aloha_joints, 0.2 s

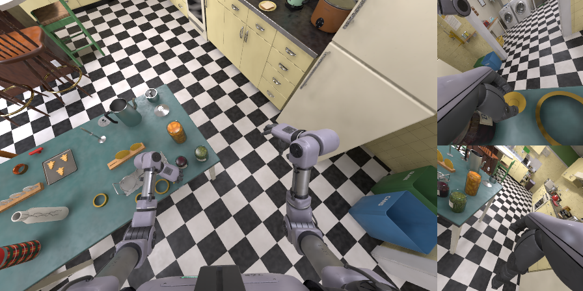R joints 9 11 127 27 -100 -15, 460 -250 286, 0 0 -100, 87 50 0, 96, tips 15 -12 123, 26 105 124, 5 106 125, -16 106 122, -40 102 103. L joints 5 9 86 45 -106 -109, 352 244 35, 0 -2 -100, 41 91 -2, 15, tips 15 -32 125, 22 -62 125, 5 -62 125, -12 -63 122, -31 -63 110. Torso joints 661. Base. Camera 216 -2 888, 37 -1 -93, -3 -100 0
[0.086, 0.163, 1.508, 0.789, -1.849, -1.904, 0.16, 0.015, -0.032, 0.125, 0.022, -0.062, 0.125, 0.005, -0.062, 0.125, -0.012, -0.063, 0.122, -0.031, -0.063, 0.110, 0.150, 0.185, 2.221, 0.480, -1.737, -0.260, 1.00, 0.015, -0.012, 0.123, 0.026, 0.105, 0.124, 0.005, 0.106, 0.125, -0.016, 0.106, 0.122, -0.040, 0.102, 0.103, 0.661, 0.000, 0.000, 0.000]

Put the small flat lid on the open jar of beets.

[0.082, 0.164, 1.532, 0.796, -1.863, -1.889, 0.16, 0.015, -0.032, 0.125, 0.022, -0.062, 0.125, 0.005, -0.061, 0.125, -0.012, -0.063, 0.122, -0.031, -0.064, 0.110, 0.150, 0.185, 2.221, 0.480, -1.737, -0.260, 1.00, 0.015, -0.012, 0.123, 0.026, 0.105, 0.124, 0.005, 0.106, 0.125, -0.016, 0.106, 0.122, -0.040, 0.102, 0.103, 0.661, 0.000, 0.000, 0.000]
